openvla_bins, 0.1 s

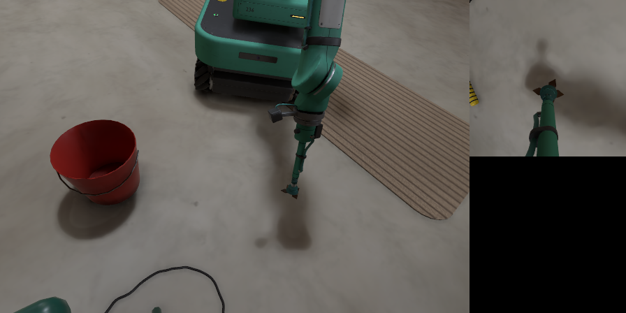R 156 99 673, -6 88 47, -52 -43 74, 0. Camera 685, 10 -62 -78

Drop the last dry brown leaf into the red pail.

112 120 120 114 131 132 0
